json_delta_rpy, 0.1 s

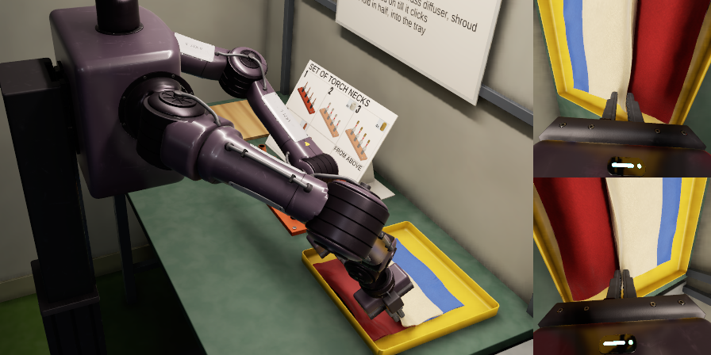R 521 -307 34, 50 0 -87, 87 1 50, 4. L 521 -103 34, 50 0 -87, -87 0 -50, 16. Base. Camera -146 -1018 970, 37 75 -54, 91 -42 3

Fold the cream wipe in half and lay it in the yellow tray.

{"right": {"grip": 0.12}}
